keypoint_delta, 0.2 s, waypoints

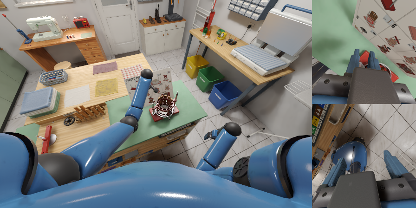R 402 754 195, 0 100 0, 94 0 -35, 94. L -102 653 519, -21 98 4, 60 9 79, 24. Base. Camera 1704, 0 83 56, 100 0 0

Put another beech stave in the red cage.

R500500500 L434505508495502490505500483 B500500500
